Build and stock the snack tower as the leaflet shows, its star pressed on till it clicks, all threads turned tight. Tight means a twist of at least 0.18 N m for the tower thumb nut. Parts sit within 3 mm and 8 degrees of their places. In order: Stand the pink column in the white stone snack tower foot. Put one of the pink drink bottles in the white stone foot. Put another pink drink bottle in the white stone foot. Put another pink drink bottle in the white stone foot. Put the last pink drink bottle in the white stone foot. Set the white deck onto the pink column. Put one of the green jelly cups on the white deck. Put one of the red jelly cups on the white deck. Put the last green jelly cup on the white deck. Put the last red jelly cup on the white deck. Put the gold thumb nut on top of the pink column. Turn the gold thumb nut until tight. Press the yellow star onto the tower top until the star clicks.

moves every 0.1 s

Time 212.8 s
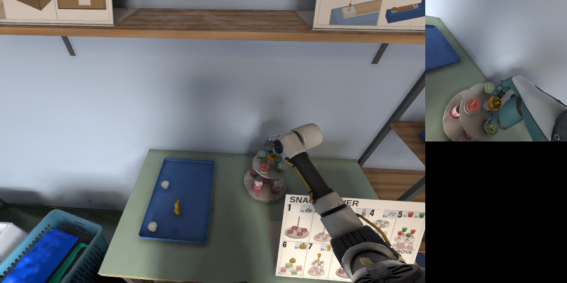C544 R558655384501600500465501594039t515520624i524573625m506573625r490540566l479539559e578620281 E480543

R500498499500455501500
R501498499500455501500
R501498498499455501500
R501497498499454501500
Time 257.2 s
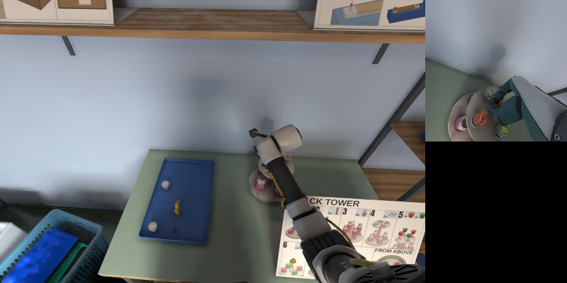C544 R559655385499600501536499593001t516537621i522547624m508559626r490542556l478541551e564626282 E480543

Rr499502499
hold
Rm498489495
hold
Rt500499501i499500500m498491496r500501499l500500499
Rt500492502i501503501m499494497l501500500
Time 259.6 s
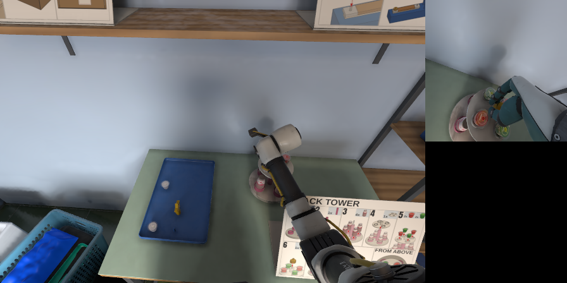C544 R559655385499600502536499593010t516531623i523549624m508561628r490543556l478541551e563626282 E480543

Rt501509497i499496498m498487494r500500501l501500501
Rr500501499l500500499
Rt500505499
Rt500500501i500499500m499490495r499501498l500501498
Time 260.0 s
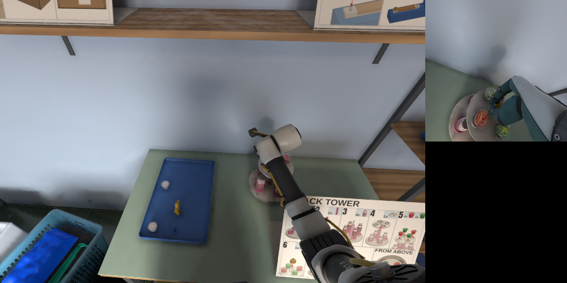C544 R559655385499600502536499593002t516537621i523547623m507560627r490543557l478541552e563626282 E480543

Rt499492502i501503501m499493497r499501498
Rr499500500l500500501
Rt500498500i500501500m499491496r500499502l501499502
Rt501507498i499497499m499488494
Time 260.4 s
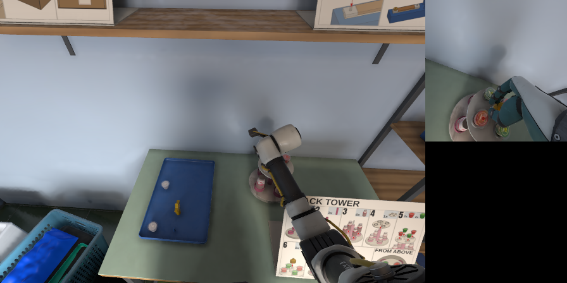C544 R559654385499600502536499593009t515531623i523549624m507561628r490542557l478541552e563626282 E480543

Rt501509498i499496499m499487494r501500500l501500500
Ri499497499r500501499l500501499
Rr500501498
Rt500499501i499500500m498490496r499501498l500501498
Rt500492502i501503501m498493497l500500499
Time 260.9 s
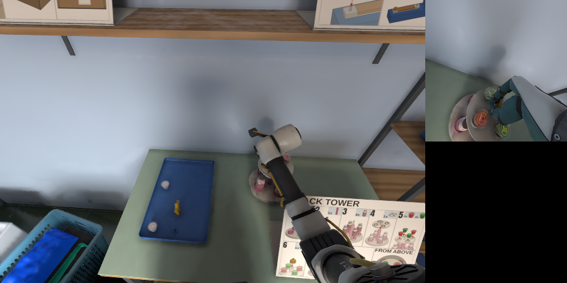C544 R559655385499600502536499593003t515536622i522548624m508560627r490543556l478542551e563626282 E480543

Rr500499501l500499501
Rt500499500i501500500m499490496r500498503l501499503
Rt501508498i499496499m499487495r500499502l501499502
Rm499487494r500501500l501500500
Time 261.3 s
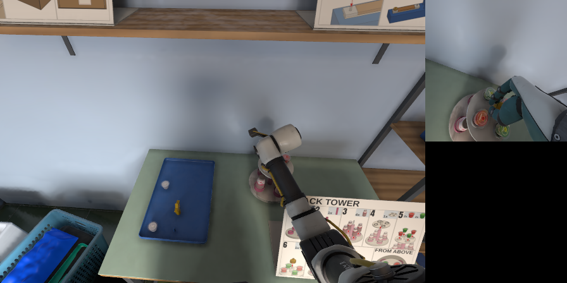C544 R559654385499600502536499593004t516535622i523547624m508560628r490542558l479541553e563626282 E480543

Rr500501498
Rt500503499m498488494l500501498
Rt499494501i500502500m498492496r500501498
Rt499492502i501503501m498493497r500500499l500501500
Rr500499502l501499502
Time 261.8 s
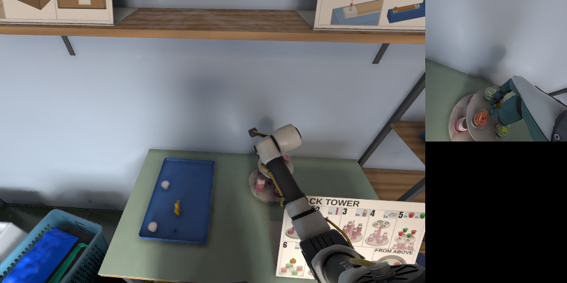C544 R559655385499600502536499593007t515533623i523549624m508561627r490543556l478542551e563626282 E480543

Rt500501500i500499500m498490496
Rt501509497i499495498m498487494
Rr500501499l500500499
Rr500501498l500501499
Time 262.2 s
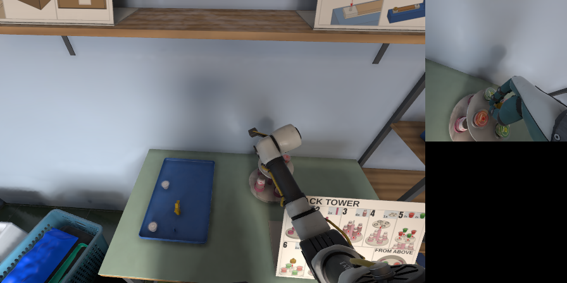C544 R559654385499600502536499593002t515536622i523547623m507560627r490542558l479541553e563626282 E480543

hold
Rt500494502i500502501m500492497r500501498l500501498
Rt500492502i500503501m500494497r500500499l500500499
Rr500499502l500499501
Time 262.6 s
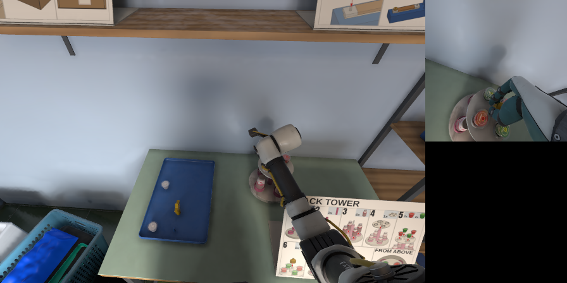C544 R559654385499600502536499593008t515532623i523549624m508561628r490543556l478542551e563626282 E480543

Rt500501500i500500499m498490496l501499503
Rt501509497i499496498m498487494l501499502
Rr500501499l501500500
Rt501506498l500501498
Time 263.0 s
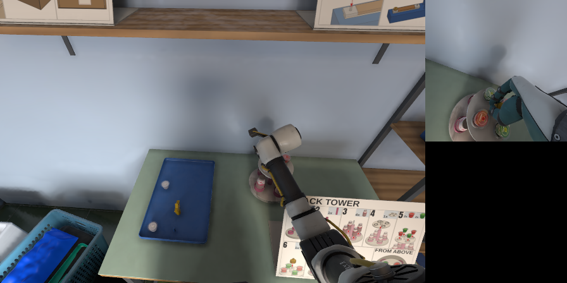C544 R559655385499600502536499593002t516537621i522547623m507560627r490543557l479541552e563626282 E480543

Rt500502500i500499500r500501498
Rt500493502i501503501m499493497r499501498l500501498
Rt500492502r499500500l500500501
Rt500494501i500502501r500499502l501499502
Rt500503499i499498499m498489495
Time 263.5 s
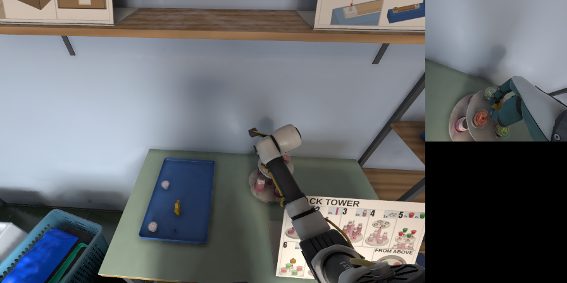C544 R559654385499600502536499593010t516530623i523550624m507561628r490543557l478541552e563626282 E480543

Rt501509497i499496498m498487494r500500501
Rt501509498r500500499l500501499
Rt500505499i500498500r500501498
Rt500501500i500499500m499489495r500501498l500501498
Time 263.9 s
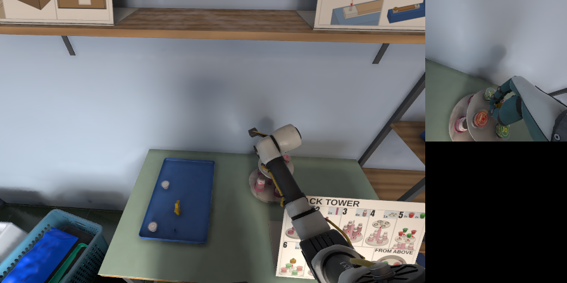C544 R559655385499600502536499593002t516537622i523547624m507559627r490543557l478542552e563626282 E480543

Rt499492502i500503501m499494497r500501498l500501498
Rt499493502i500502501m499493497r500499500l500499501
Rt500500501i499500500m499490496r500499502
Rt501508498i499496499m499487495r500499501
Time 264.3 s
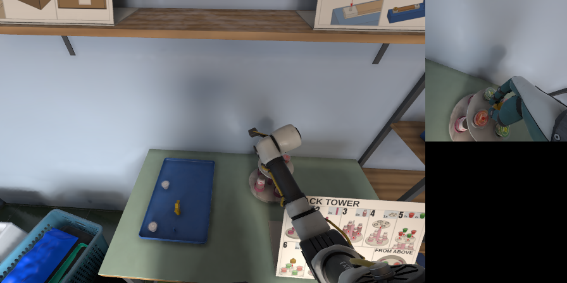C544 R559654385499600502536499593007t515532623i522549624m507561628r490542557l478541552e564626282 E480543

Rm499487494l501500500
Rr500501499
Rt500501499i500499499m498489494r500501498l500501498
Rt500492502i501503501m498493497
Rr499500500l500500501
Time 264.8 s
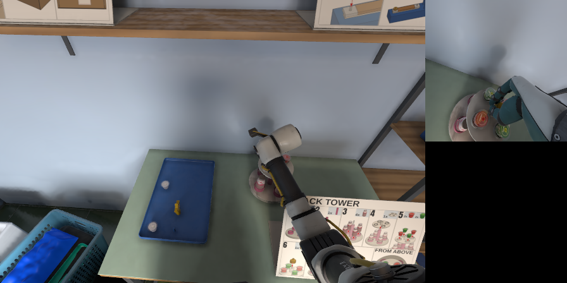C544 R559655385499600502536499593003t516535622i522547624m507559627r490543556l478542551e563626282 E480543

Rt500495501i501502501m499493497r500499503l501499502
Rt500504499i499498499m499489495l501499503
Rt501510497i499495498m499487494r500500501l501500501
Ri499496498r500501499l500501499
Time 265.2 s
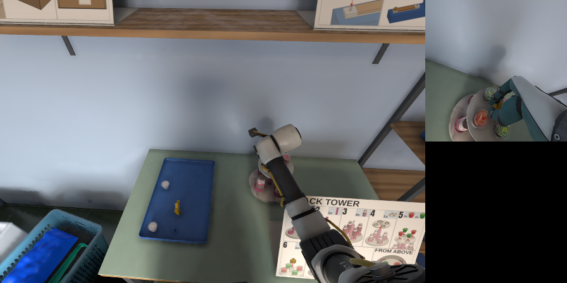C544 R559655385499600502536499593005t516534622i522547624m507561628r490542559l479541553e564626282 E480543

Rt500505498r500501498
Rt500501500i500499500m498489495r500501498l500501498
Rt499492502i501503501m499493497r499501498l500501498
Rm499494497r500500499l500500499
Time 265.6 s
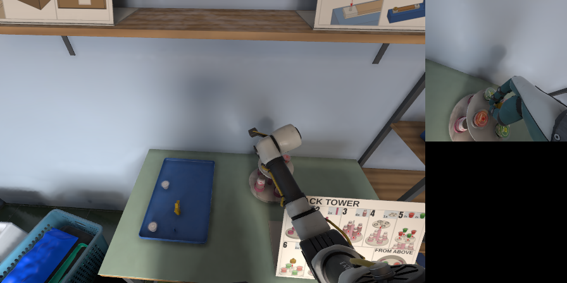C544 R559654385499600502536499593006t515534623i523548624m507560628r490544556l478542551e563626282 E480543

Rt500490502i501509502m499499498r500499502l501499502
Rt500490501i502519502m499508498r500498506l502497504
Rt500490501i500519501m500513498r500499506l500499506
Ri500519500m499512498r500499504l500499504
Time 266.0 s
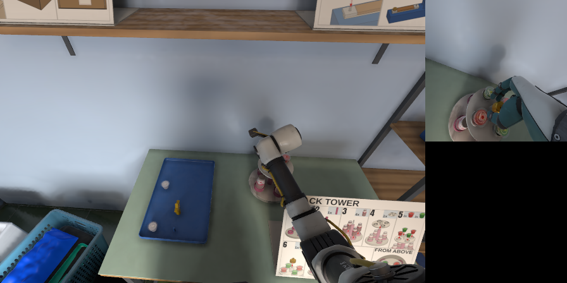C544 R559654385499600501536499593032t515522624i524567626m507570626r490542562l479540555e564626282 E480543

Rm499509499r500500502
Rt500498500m499503500r500500502l500500502
Rr500500502l500500502
Rm500499500r500500502
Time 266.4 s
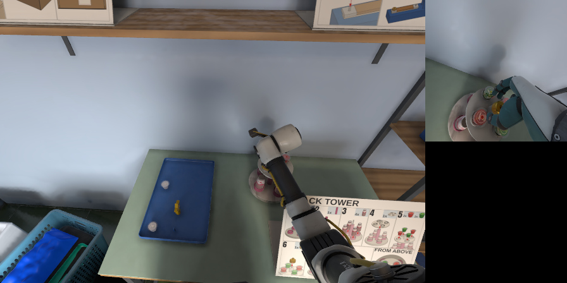C544 R559655385499600501536499593041t515519624i524575626m506576625r490541564l478540558e563626282 E480543

hold
Rr500499501l500499501
Rr500499501
hold
Rr500499501l501500501
hold
Rl501500500
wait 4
R501499497
R505499496
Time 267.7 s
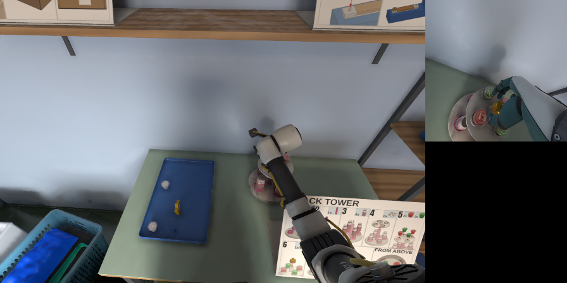C544 R559655385499600501536499593041t515519624i524575626m506575625r490540566l479539560e564626282 E480543

R510499495
R512499494499500499500
R511500494
R506500496
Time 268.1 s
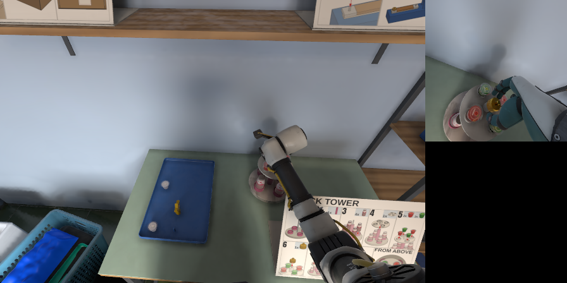C544 R564655383500600500536500593041t515519624i524575626m506575625r490540566l479539560e568625281 E480543

hold
hold
hold
hold
R500498498
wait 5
R499498498
hold
hold
Rt500501500i500498500m500499500
Rt500505500i500494500m500495500
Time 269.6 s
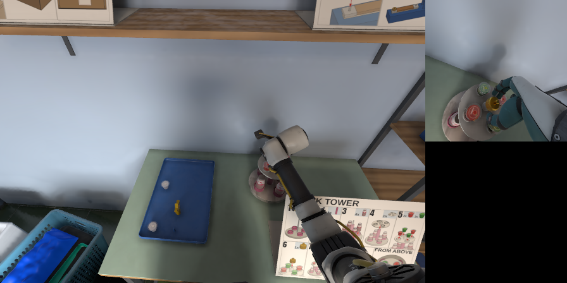C544 R564655383500600500536500593041t515519624i524575626m506575625r490540566l479539560e569625281 E480543

hold
Rt500505500i500494500m500495500
Rt500504500i499494500m500495500
Rt500504500i499494500m500495500
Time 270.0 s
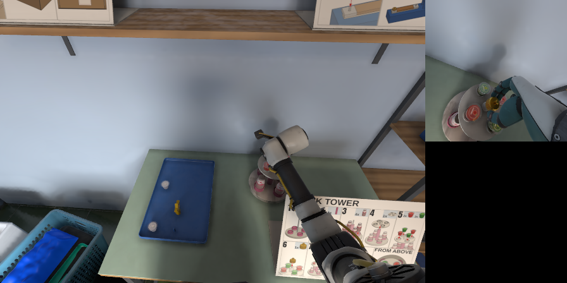C544 R564655383500600500536500593029t515525624i524569626m506569625r490540566l479539560e569625281 E480543

R499498498t500504500i499499500m500495500
Rt500499500i500497499m500499500
Rt500505499i500494499m500498499r500500499
Rt501510498i499491498m500495498r500500497l500500497
Rt501514496i499490497m500493497
R500498498500514500500r500500497l501500497
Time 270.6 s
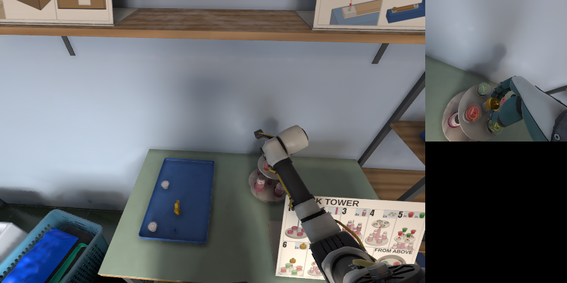C544 R564655383500600500536500593025t515527624i524567626m506567625r490540564l479539557e568625280 E480543

R500498498500536500500r500500497l501501497
R500498498500550500500i498491498r500500497
R500498498500554499500t504513497r500500497l500500498
R500497497500541499500t507513497r500500497l500500498
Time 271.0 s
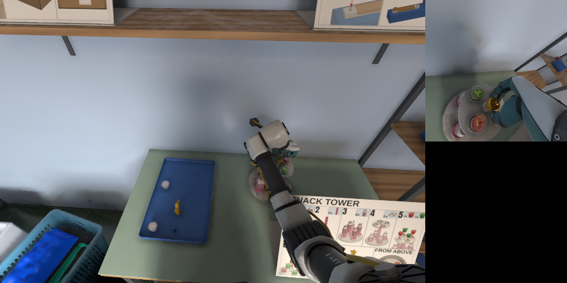C544 R564655383500600500584500554023t510528623i525566626m506565624r490540560l479540555e552625289 E480543

R499497498500519499500
Rt511512497r500501498l500501498
R500498498500501500500
hold
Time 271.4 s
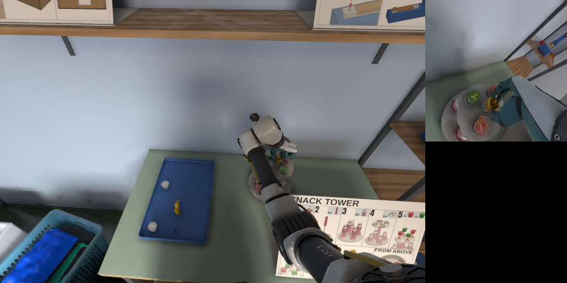C544 R564655383500600500592500540023t510528623i525566626m506565624r490540558l479540552e548623292 E480543

Rt511512497m500496499r500501499l500501499
Rt505506499i499495499m500498499
Rt499500500i500501500m500501500r500499500l500500501
Rt500498500i500502500m500502500r500499501l500499501
Rt500496500i500505500m500504500
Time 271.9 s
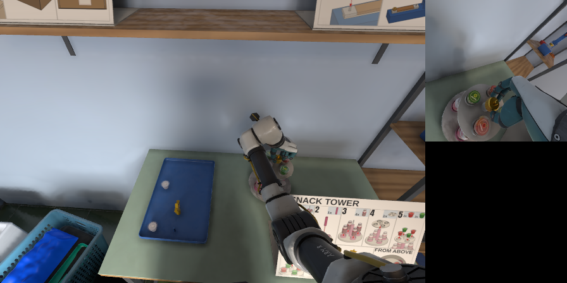C544 R564655383500600500592500539027t509526624i525568626m506567625r491540558l478540552e548623292 E480543

Rt503493500i499508499m500507500r500500502l500500502
Rt505493500i499506499r500500503l500500503
Rt505496501i499503500r500499504l500499503
Ri499500500r499501505l500500502
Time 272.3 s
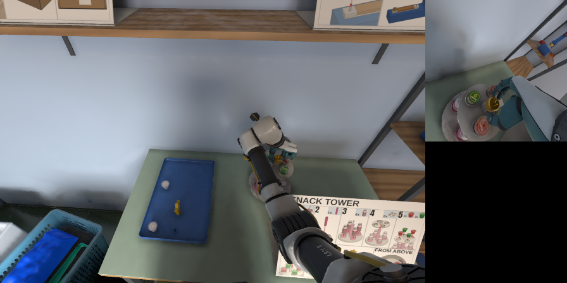C544 R564655383500600500592500539040t514519624i524575625m506573625r491539561l478540555e548623292 E480543

R500498498500488500500l500500502
R500498498500469500500r500501503
R500499498500457500500i500499500r500500502l500500502
R500499498500453500500
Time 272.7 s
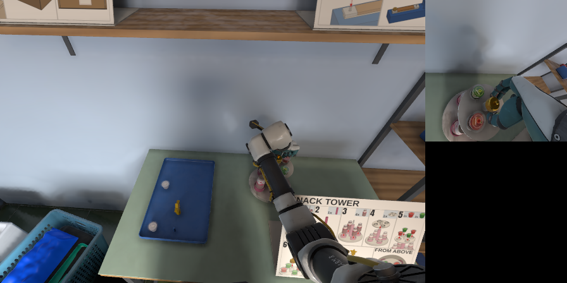C544 R564655383500600499565500576039t514520625i524574625m506574625r490540565l478540558e556626286 E480543

R500498499501464500500
R499498499501483500500l501500501
hold
hold
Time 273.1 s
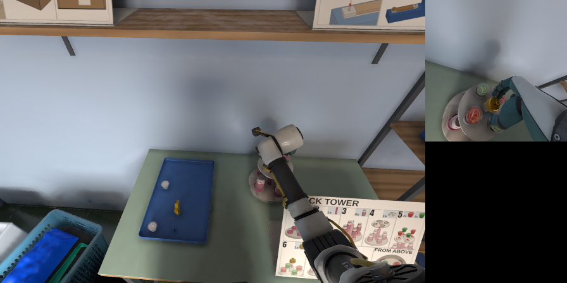C544 R564655383500600500545500589039t514520625i524573625m506574625r490540566l479540559e564626282 E480543

Rt501502500i500499500l500499501
Rt501506500i500495500m500496501l500499501
R501498498
Rt500505500i500495500m500496500
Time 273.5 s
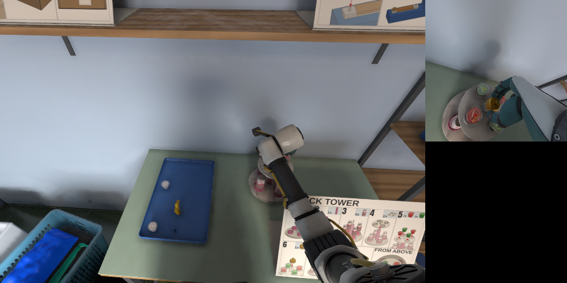C544 R564655383500600500546500589030t515525625i524569625m506570626r490540566l478539559e565626282 E480543

Rt500505500i500495500m500494500
Ri500495500m500494500
Rt500499500i500500499
Rt500505499i499497499m500498499
Rt501513496i499494498m500496497r500500498l500500498
Rt501518495i499491498m500494497r500500497l501500497
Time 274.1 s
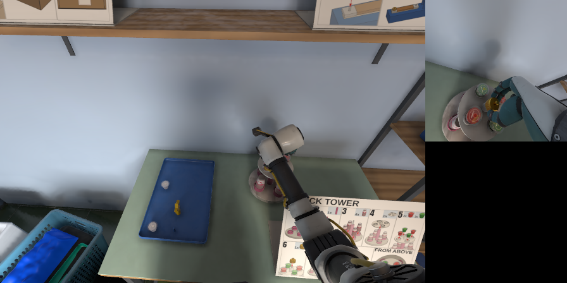C544 R564655383500600500546500589026t515526625i524567625m506567626r490540565l478539559e565626282 E480543

Rt501514497i499493499m500495498
Rt501513497m500494498r500500497l501501497
Rr500500497
Rt501514496i499492498l501500498
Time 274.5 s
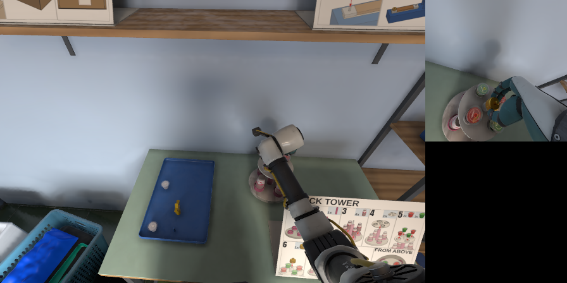C544 R564655383500600500546500589025t515527624i524567626m506567625r490540562l479540555e565626282 E480543

Rr500500497l500500498
R500498498500511500500l500500498
R500498498500529500500t501515496m500493498r500501497l500500498
R500499498500541500500l500501498
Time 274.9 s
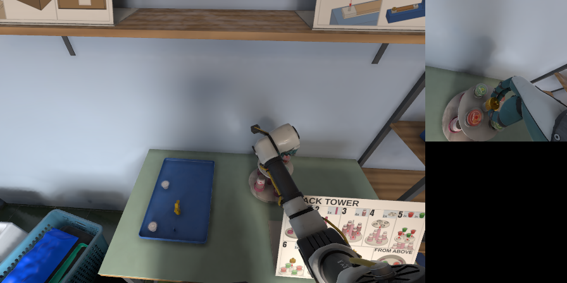C544 R564655383500600500561500579024t513527624i524566625m506566625r490540559l479540553e560626284 E480543

R500498498500545500500t504517495i498491497m500493497r500501498
R500498498500534500500t507518495i498490497m500492497r500501498
R499498499500516500500t509518495l500501499
Rt512518495r499501499
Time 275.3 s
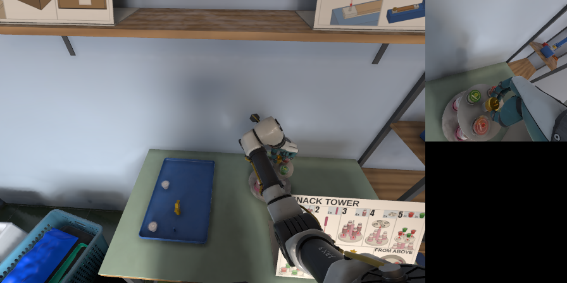C544 R564655383500600500590500543022t508528624i525566625m507565625r490541556l478541551e549624291 E480543

R499497499500501500500t513518495r499502499
hold
Rt513517495
Rt507508499i499495499m500497499r500499500
Rt500499500i500501500m500501500
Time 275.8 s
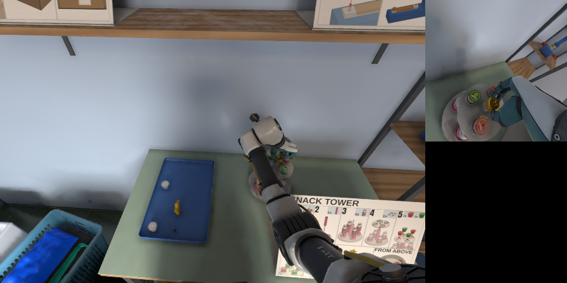C544 R564655383500600500591500542023t509528624i525566625m507565625r490542556l478542551e549624292 E480543

Rt500497500i500502500m500502500
Rt500496500i500504500m500504500
Rt503492500i499508500m500508500r500499502l500499502
Rt505492500m500509500r500499506l500499503
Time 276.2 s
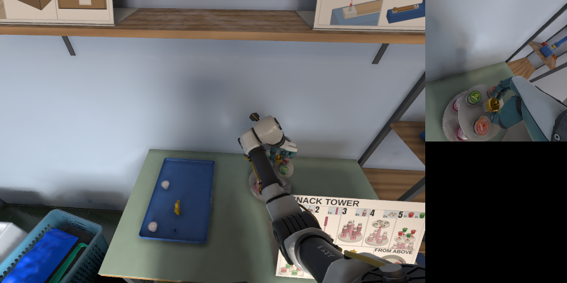C544 R564655383500600500591500542035t510522624i525572625m507572625r490541557l478541552e549623292 E480543

Rt505495500m500506500r500499506l501497504
Ri499501500m500501500l501499505
Rt502500500r500500502
Rr500500502l500500503
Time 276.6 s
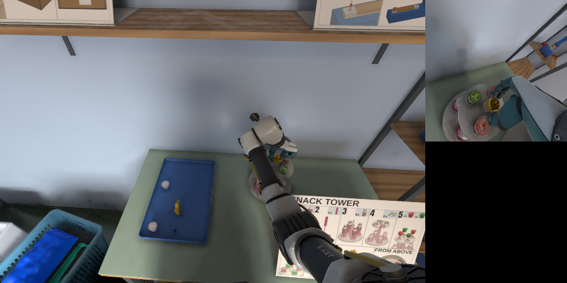C544 R564655383500600500591500542041t514518624i524575625m507575625r490541563l478540557e549623292 E480543

Rt501500501r500500502
Rr500500502l500500502
R500491498r500500502
R500478498r500500502
R500470498l501500501
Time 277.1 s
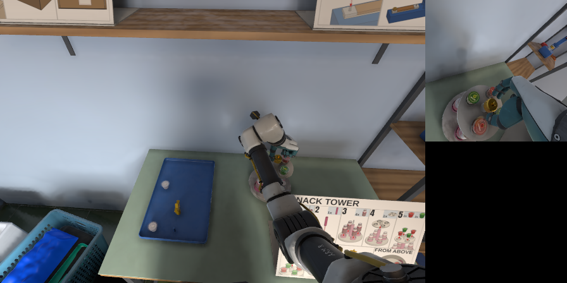C544 R564651383500600500591500542041t515518625i524575625m507575625r490540565l478539559e549623293 E480543

R500470498
R499478498
R499488498
hold
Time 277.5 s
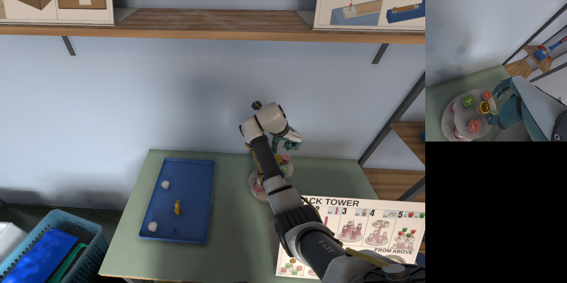C544 R564642383500600500591500542041t515518625i524575625m507575625r490541566l479539560e549621295 E480543

hold
R500499498
R500502498
R500507498e496505505
R499513498e496511506
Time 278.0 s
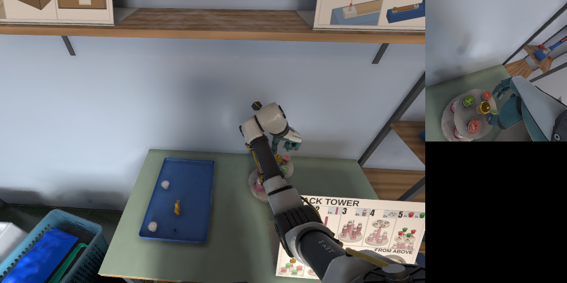C544 R564643383500600500591500542041t515518625i524575625m507575625r490541566l479539560e549621295 E480543

R499514498e496513506
R500505498e496505506
hold
hold
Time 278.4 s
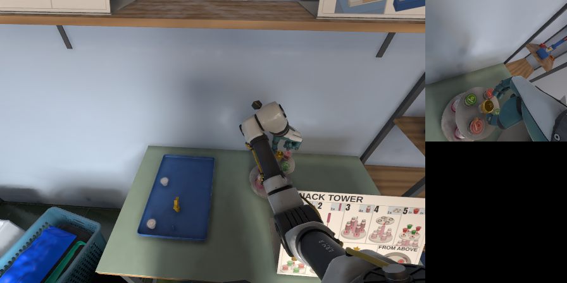C544 R564642383500600500591500542041t515518625i524575625m507575625r490541566l479539560e550621295 E480543

R499498498
hold
Rt500505500i500496500m500497501
R499489498501495500500t501505499i500498500m500499500
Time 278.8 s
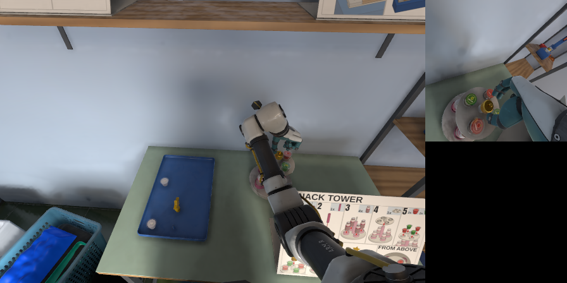C544 R564642383500600500590500543038t515520625i524573625m507573625r490541566l479539560e549621295 E480543

R497475498502488501500t500503500i500498500m500498500
R492466498502484501500t501505499i500497499m500497499l500500499
R486464497502482501500t500501500i500498500m500498500l500499500
R479466498503481502500t500505499i500497499m500498499l500500499
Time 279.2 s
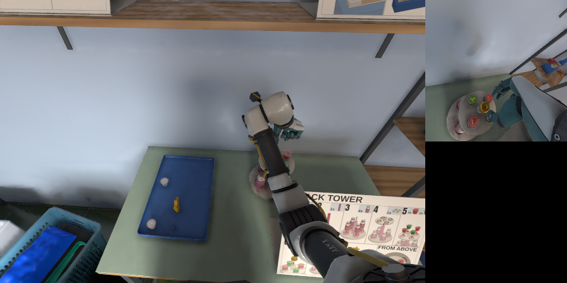C544 R560629383498600503578500563031t515525624i524570625m507571625r490540566l479539560e552621295 E480543

R474470499503481502500t500499500i500500501m500499500l500500501
R470474499502481503500l500501500
R467477498502481503500l500500501
R465481498502481503500
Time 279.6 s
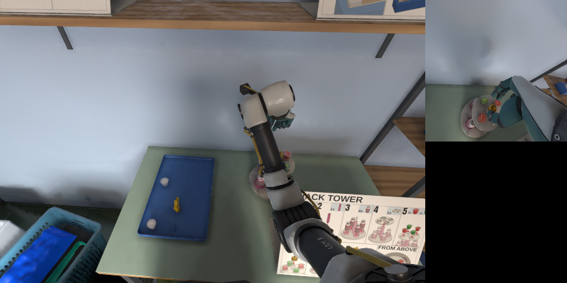C544 R547619383493600505557500582031t515524624i524570626m507570625r490541566l479539560e549620296 E480543

R463484498502480503500
R463487498502480503500
R463490498501481503500l500500499
R461493497501481503500
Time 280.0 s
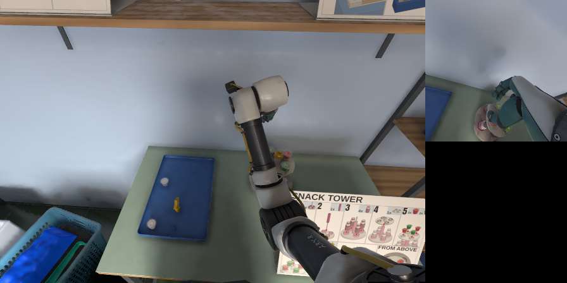C544 R531614383487599504531500595031t515524624i524570626m507570625r490540566l478539560e541619298 E480543

R460494497501481503500
R461497497501481504500
R461499496501481504500
R461501495500481503500
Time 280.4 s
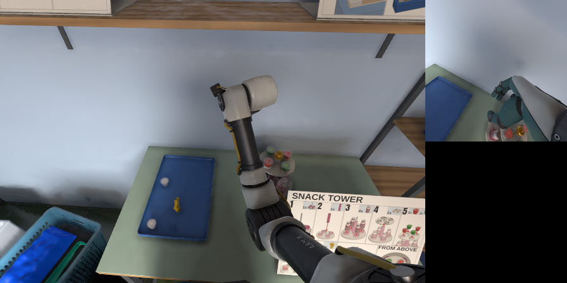C544 R514613382482598501504500600031t515524624i524570626m507570625r490540566l478539559e533619297 E480543

R461503495500481503500
R462506494500481504500
R462509493500481504500
R464512492499481503500
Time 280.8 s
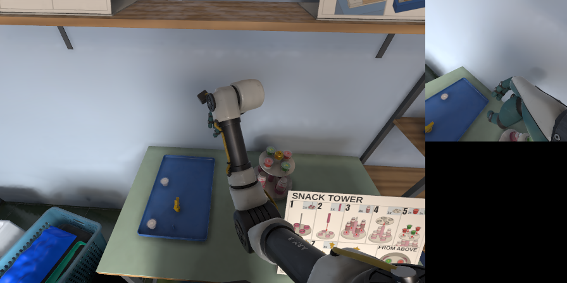C544 R498617380478597494476500597031t515524624i524570626m507570625r490540566l478539559e526619296 E480543

R464514491499481503500
R466517490499481504500
R468519489499481504500
R470522488499481503500
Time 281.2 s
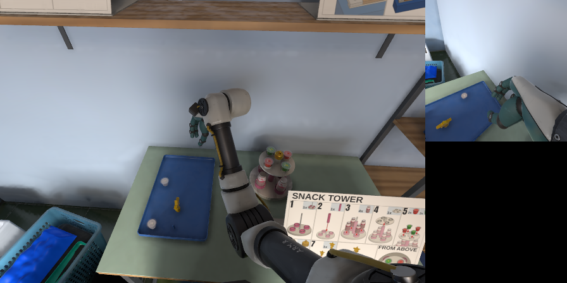C544 R484624376476596486450500586031t515524624i524570626m507570625r490540566l478539559e522619294 E480543

R471525487498481503500
R475527487498481503500
R478528486498481503500
R480530484498481502500
